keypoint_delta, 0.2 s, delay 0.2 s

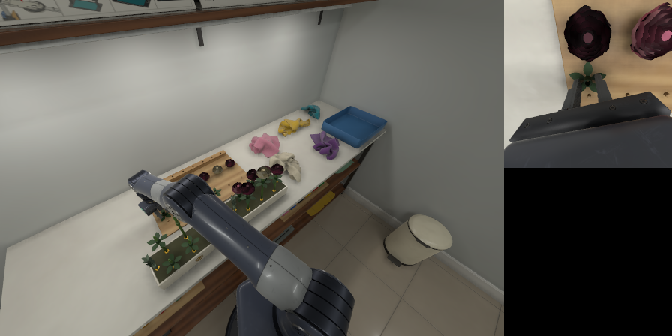R -401 746 428, 0 100 0, 59 0 81, 28. Base. Camera 774, 0 72 69, 100 0 0

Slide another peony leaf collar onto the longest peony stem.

R500500500517500522484500477 B500500500
